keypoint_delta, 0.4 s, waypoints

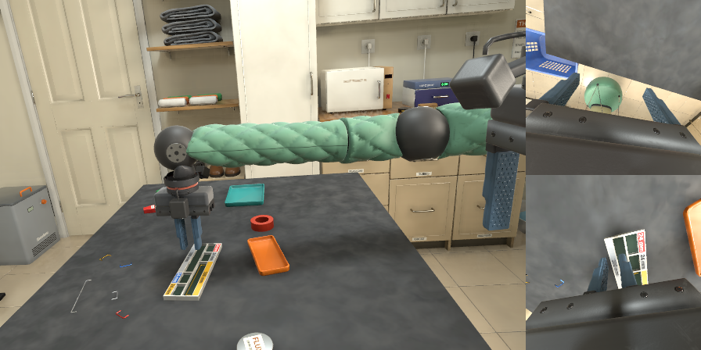R -179 364 699, 0 100 0, 99 0 -12, 20. L 212 155 253, 0 100 0, -6 0 100, 110. Camera 1194, -2 30 95, 100 7 0

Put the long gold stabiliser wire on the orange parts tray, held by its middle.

R498514503501500499501500498 L500500500500500499500500499
